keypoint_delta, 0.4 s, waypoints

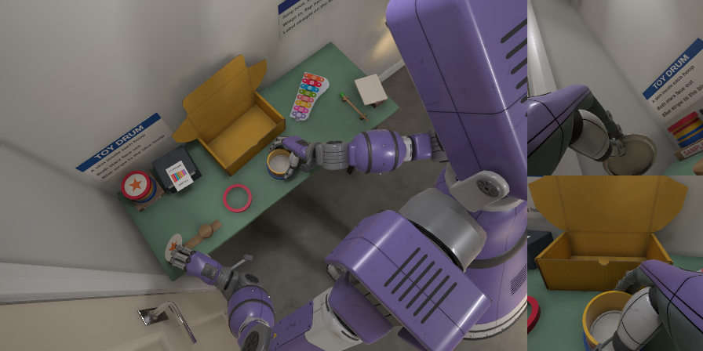R -34 1022 373, -48 85 -23, -45 -2 89, 81, tips 21 -3 124, 22 92 125, 4 94 125, -13 89 122. L -325 979 97, -84 39 38, 35 92 -17, 0, tips 15 -38 125, 21 -50 126, 4 -50 125, -13 -48 122. Base. Camera 1065, -8 95 31, 100 8 0

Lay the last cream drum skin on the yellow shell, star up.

R502465504505500486492500513t495486496i499517497m500516499r501519498 L528485521503495510504494511t501485495i499510496m500502499r501502499 B500500500
